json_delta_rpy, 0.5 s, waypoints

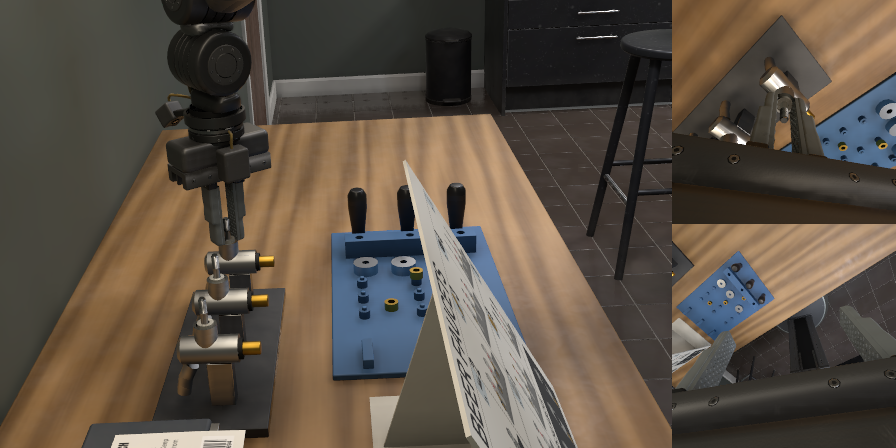R 456 20 511, 0 0 -100, 0 -100 0, 110. L 568 423 117, 0 0 -100, -56 -83 0, 15. Camera 67 1291 552, 35 -85 -40, -93 -36 -5

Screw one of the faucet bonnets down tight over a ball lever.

{"right": {"position": {"x": -0.1, "y": 0.4, "z": -0.2}}, "left": {"position": {"x": 0.0, "y": 0.2, "z": 10.3}, "rotation": {"roll": -0.1, "pitch": 0.2, "yaw": -0.1}, "grip": 0.28}}
